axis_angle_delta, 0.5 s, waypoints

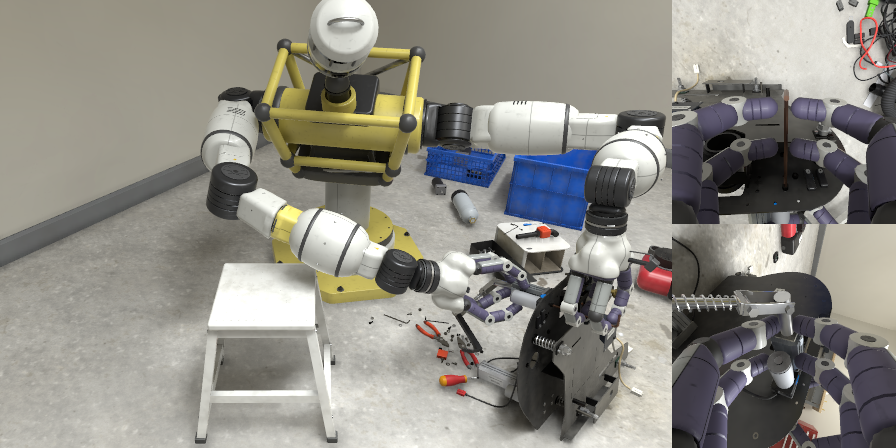R 600 532 347, -36 88 -29, -34 17 93, 12, tips 30 -15 234, 29 22 234, -29 28 234, -29 -32 234. L 741 706 376, 14 11 -98, 82 -57 5, 15, tips 30 20 210, 29 -20 210, -29 -20 211, -29 20 211. Camera 1892 290 1221, -86 -15 -49, -18 98 2

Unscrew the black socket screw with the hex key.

right position: 0.1 -0.1 0.0; rotation: -0.90 -0.12 0.41 1.2; gripper: 0.0; thumb: 0.0 2.0 -0.9; index: -0.1 -4.6 -2.7; middle: -0.1 -3.2 -1.2; ring: -0.1 3.8 -1.6
left position: 0.5 -0.4 0.1; rotation: -0.56 -0.81 -0.16 33.3; gripper: 1.5; thumb: 0.0 0.0 0.0; index: 0.0 0.0 0.0; middle: 0.0 0.0 0.0; ring: 0.0 0.0 0.0
